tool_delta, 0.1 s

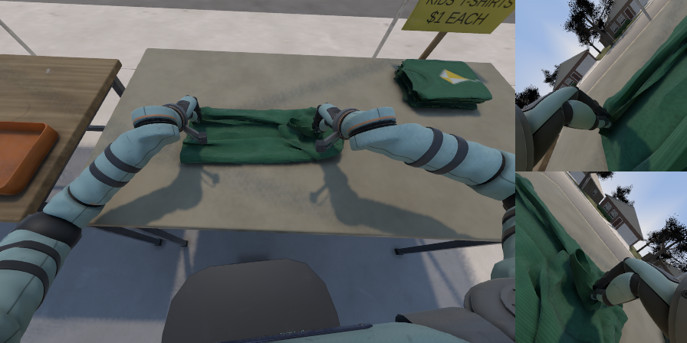R 175 410 356, -4 97 24, -17 -24 96, 0, tips 13 33 105, 18 42 105, 3 40 106. L -167 424 398, 2 94 34, -7 34 -94, 0, tips 12 -34 106, 18 -43 106, 3 -41 105. Base. Head -6 49. Camera 452, 2 89 46, 100 -2 0

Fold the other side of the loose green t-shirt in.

R500501504500500500501t505537476i497475485m502485491 L499503500502500500500t506458474i496527484m502513492 B500500500 E499500
